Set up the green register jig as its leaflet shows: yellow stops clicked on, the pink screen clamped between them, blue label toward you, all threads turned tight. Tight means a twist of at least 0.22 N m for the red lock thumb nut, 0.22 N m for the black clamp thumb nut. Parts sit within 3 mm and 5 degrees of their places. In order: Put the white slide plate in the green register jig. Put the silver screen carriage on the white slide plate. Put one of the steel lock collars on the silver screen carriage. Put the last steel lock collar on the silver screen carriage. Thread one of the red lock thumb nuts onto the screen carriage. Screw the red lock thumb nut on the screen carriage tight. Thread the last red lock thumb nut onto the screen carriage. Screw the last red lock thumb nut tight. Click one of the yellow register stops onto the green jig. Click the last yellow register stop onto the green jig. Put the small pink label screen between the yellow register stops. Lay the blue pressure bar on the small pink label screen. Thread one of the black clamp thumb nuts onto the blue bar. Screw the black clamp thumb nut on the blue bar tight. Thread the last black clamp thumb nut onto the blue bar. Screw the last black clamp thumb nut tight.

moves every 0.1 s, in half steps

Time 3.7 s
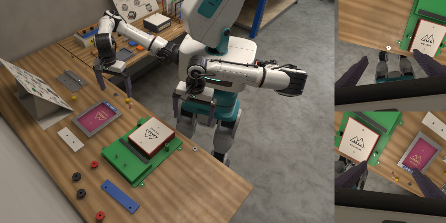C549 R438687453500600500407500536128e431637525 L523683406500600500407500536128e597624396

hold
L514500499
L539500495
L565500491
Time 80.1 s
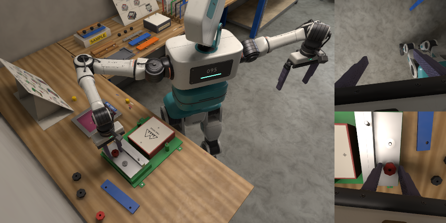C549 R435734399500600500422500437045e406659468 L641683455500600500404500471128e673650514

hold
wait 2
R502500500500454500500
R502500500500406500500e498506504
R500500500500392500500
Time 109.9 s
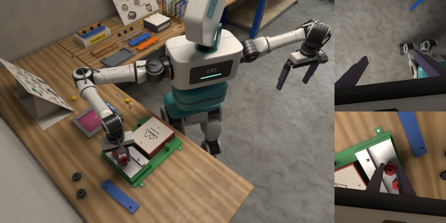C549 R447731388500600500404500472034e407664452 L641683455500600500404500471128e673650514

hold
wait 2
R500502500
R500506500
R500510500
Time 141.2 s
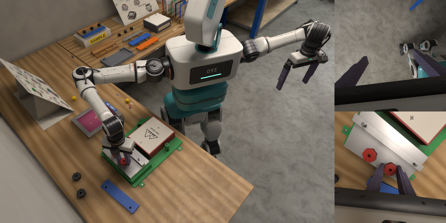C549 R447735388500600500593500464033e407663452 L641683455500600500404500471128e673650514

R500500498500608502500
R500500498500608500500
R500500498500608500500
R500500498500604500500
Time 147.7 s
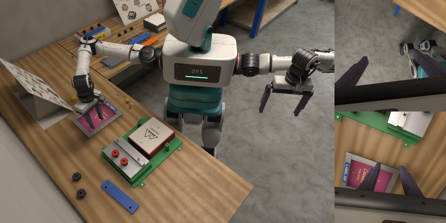C549 R409725438500600500448500415053e400662513 L612683414500600500401500516128e667649453

B487500498
B474500496
R500498504 B461500492
B451500489
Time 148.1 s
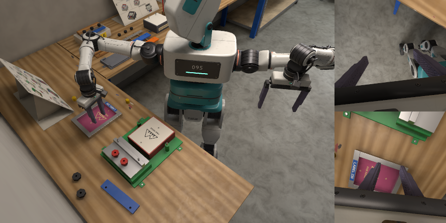C549 R410725450500600500446500416053e402662524 L613683423500600500401500517128e668650461

B444501488
B440501487
L502500502 B440501487
B444501488
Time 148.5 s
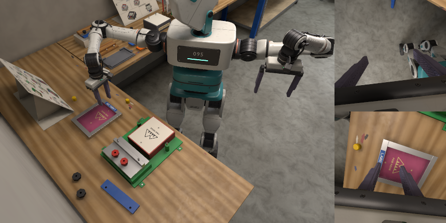C549 R413725480500600500443500418053e408662555 L614683446500600500402500521128e671650482

B451500490
B460500491
B472500494
B485500497
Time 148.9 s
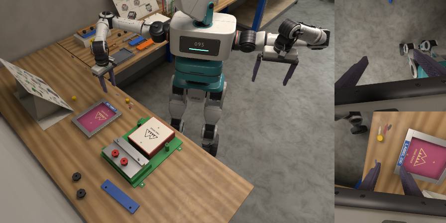C549 R415725502499600500441500419053e413662577 L616683462500600500403500524128e674650496

hold
hold
hold
hold
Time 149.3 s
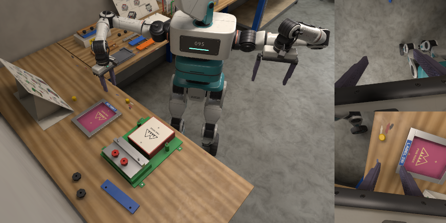C549 R415725502500600500441500419053e413662578 L616683462500600500403500524128e674650497

hold
hold
hold
R474490502500486500500
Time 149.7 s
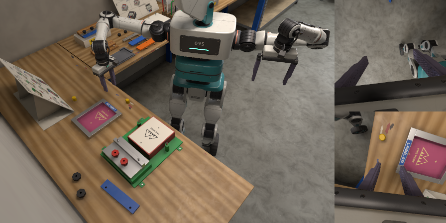C549 R415725503500600500442500418053e413662578 L616683463500600500403500524128e674650497

R442480503500470500500
R411484505500458500500
R389494505500448500500
R377502506500442500500
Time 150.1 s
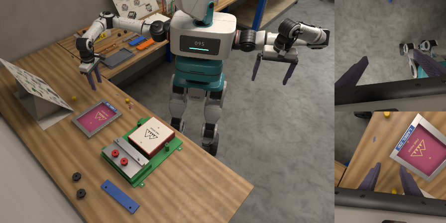C549 R394722504501600500473500404053e412662577 L616683463500600500403500524128e674650497

R375510506500442502500
R375518506500442502500
R377526506500442502500
R383546504500442504500
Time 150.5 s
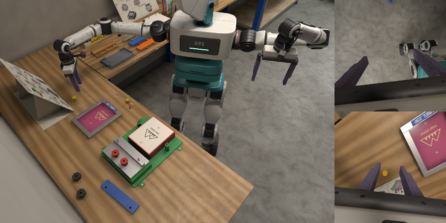C549 R367726505502600500517500401053e410667568 L616683463500600500403500524128e674650497

R397562504500444504500
R431570504500456504500
R464564503500472504500
R484538501
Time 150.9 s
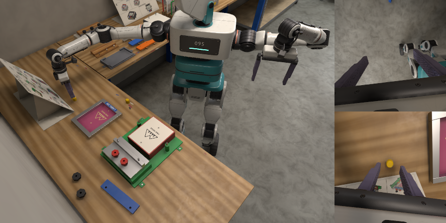C549 R355740506501600500544499410053e409673558 L616683463500600500403500524128e674650497

hold
R498502498500500502500
R500500500
hold
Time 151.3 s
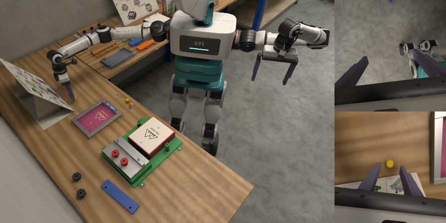C549 R354741506500600500544500410053e409673558 L616683463500600500403500524128e674650497

hold
hold
R500500498
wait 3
R502512502500510500486
R504524504500522500500
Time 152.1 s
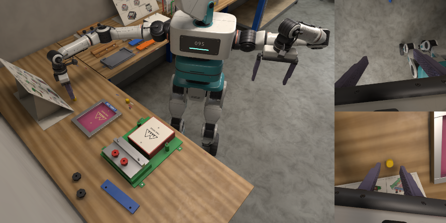C549 R355742506500600500542500409053e409673558 L616683463500600500403500524128e674650497

R502532504500522500500
R500534502500518500500
R500532500500510500500
R500526500
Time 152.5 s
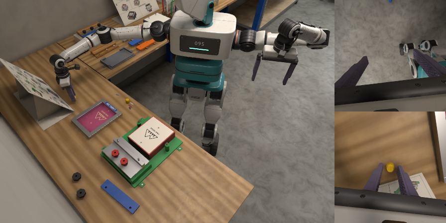C549 R355749507500600500529500404039e409674558 L616683463500600500403500524128e674650497

R500514500
hold
hold
R500500500500500500460
hold
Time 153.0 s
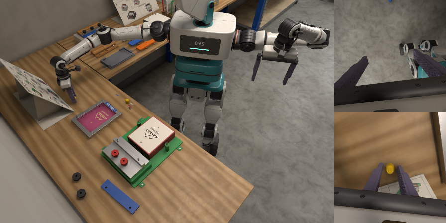C549 R355751507500600500529500404039e409675558 L616683463500600500403500524128e674650497

hold
hold
hold
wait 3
R500476500
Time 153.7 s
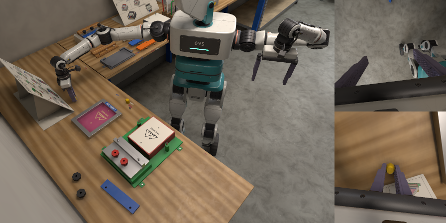C549 R355750507500600500529500404023e409675558 L616683463500600500403500524128e674650497

R500450500500502500500
R506424497500504500500
R517412489500508500500
R536414477500512500500
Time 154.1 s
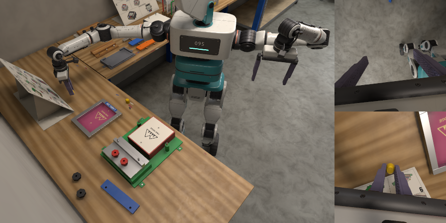C549 R357733505499600499524499403023e409672560 L616683463500600500403500524128e674650497

R555426464500514500500
R572450454502514498500
R585474445500514498500
R589490441500516498500
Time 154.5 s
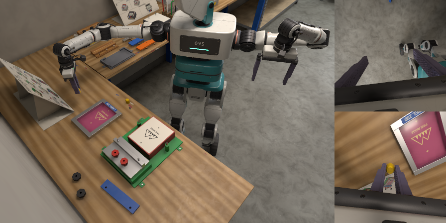C549 R374723494499600500514500401023e409671560 L616683463500600500403500524128e674650497

R589498441500516498500
R589502441500514498500e498506474
R591502441500514498500e499504466
R589500441498516498500e501512462
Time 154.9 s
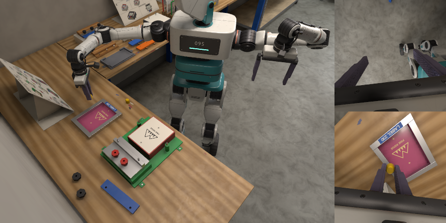C549 R394723481499600500502500400023e409672554 L616683463500600500403500524128e674650497

R589500441498516498500e502514450
R589502441500514498500
R589500441500514500500
R589500441500516500500
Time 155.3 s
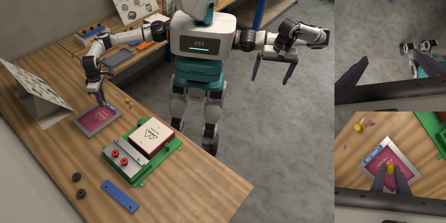C549 R413723468499600500490500400023e410676542 L616683463500600500403500524128e674650497

R589500441500516498500
R589502441500514498500e520508429
R589502441498514500500e522496432
R589500441498516500500e524484434
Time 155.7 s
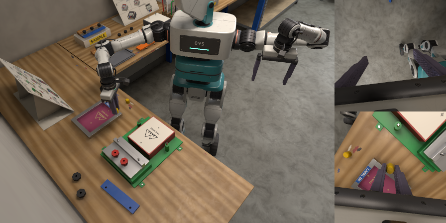C549 R433724455499600500479500402023e414677526 L616683463500600500403500524128e674650497

R589500441500516498500e530488430
R589498441500514498500e536490429
R589500441498514500500e540486431
R589500441498516500500e546486432
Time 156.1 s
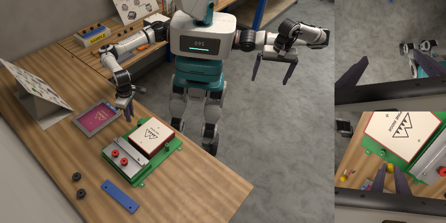C549 R453724442500600500468500405023e422674510 L616683463500600500403500524128e674650497

R589500443498516500500e554494430
R589500441498514500500
R589500441498514500500
R589500441500514500500
